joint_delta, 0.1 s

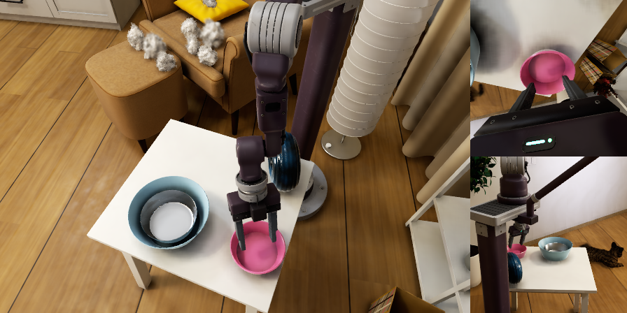R joints -37 95 5 87 -21 -22 -14, 450 293 77, 13 35 -93, -94 34 0, 66. Camera 668 513 818, -35 -49 -80, -81 58 -1

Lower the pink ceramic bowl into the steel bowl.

R501507500492499501501500
